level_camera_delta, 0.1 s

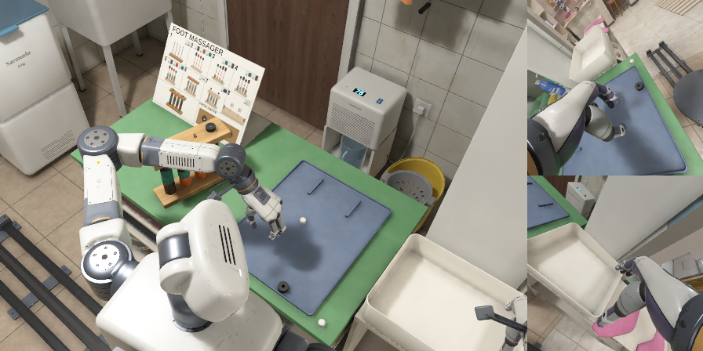R 485 914 371, 0 100 0, 48 0 88, 96, tips 15 -12 123, 21 106 124, 4 106 125, -13 107 122, -28 104 102. L 2 1055 710, -1 100 0, -86 -1 52, 41, tips 15 -19 124, 24 -75 126, 6 -75 125, -10 -40 66, -22 -39 60. Base. Camera 1186, 0 76 65, 100 0 0

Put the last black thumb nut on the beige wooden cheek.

R500500500 L525527450500500499499t500500500m500500500r500500500l500500500 B500500500
